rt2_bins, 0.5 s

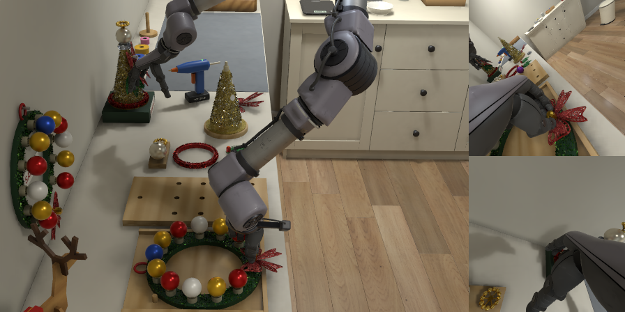R 616 96 164, 0 0 -100, 100 0 0, 96, tips 15 -12 123, 26 105 124, 5 106 125, -16 106 122, -40 102 103. L 113 544 59, 0 0 -100, -31 95 0, 9, tips 15 -32 125, 22 -59 125, 5 -52 125, -12 -43 55, -28 -40 51. Base. Camera -259 1549 935, 33 -80 -51, -92 -39 1

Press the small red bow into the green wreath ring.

0 128 128 128 128 128 128 0 128 128 128 128 128 128 128 128 128 128 128 128 128 128 128 129 132 172 128 128 128 204 128 131 128 128 124 128 128 121 128 128 129 131 128 128 131 128 128 128
